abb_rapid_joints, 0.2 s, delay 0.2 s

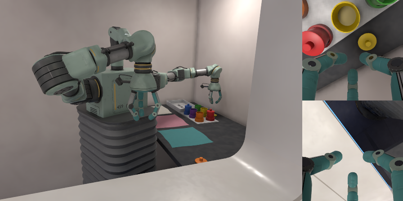R joints 110 34 -77 116 -111 131 129, 382 -131 1169, 0 0 -100, 0 100 0, 39, tips 0 -28 146, 24 14 146, -24 14 146. L joints 89 111 -82 63 -133 117 64, 99 805 1008, 0 3 -100, -88 48 1, 25, tips 0 22 146, 17 -9 145, -18 -10 145. Torso joints 387. Base. Camera 919 -583 1396, -72 65 -24, 67 74 1
T_ROB_R: MoveAbsJ [110.1,34.3,-76.8,115.8,-111.0,130.6,129.4], vmax, fine, tool0;
T_ROB_R: g_MoveTo 39.5;
T_ROB_R: Set_thumb [0.0,-27.9,146.4];
T_ROB_R: Set_index [23.9,13.9,146.1];
T_ROB_R: Set_middle [-23.9,13.9,146.1];
T_ROB_L: MoveAbsJ [89.5,111.3,-82.3,62.9,-133.1,116.5,63.9], vmax, fine, tool0;
T_ROB_L: g_MoveTo 24.9;
T_ROB_L: Set_thumb [0.0,21.6,145.6];
T_ROB_L: Set_index [16.7,-9.5,145.3];
T_ROB_L: Set_middle [-17.9,-10.1,145.4];
Set_torso [386.9];
Set_base [0.0,0.0,0.0];

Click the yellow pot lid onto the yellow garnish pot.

T_ROB_R: Set_thumb [0.0,-28.0,146.4];
T_ROB_R: Set_index [24.3,14.0,146.2];
T_ROB_R: Set_middle [-24.3,14.0,146.2];
T_ROB_L: MoveAbsJ [94.8,106.3,-90.4,46.2,-130.1,108.3,70.7], vmax, fine, tool0;
T_ROB_L: g_MoveTo 31.9;
T_ROB_L: Set_thumb [0.0,24.0,146.5];
T_ROB_L: Set_index [20.5,-12.0,146.9];
T_ROB_L: Set_middle [-20.9,-11.6,146.8];
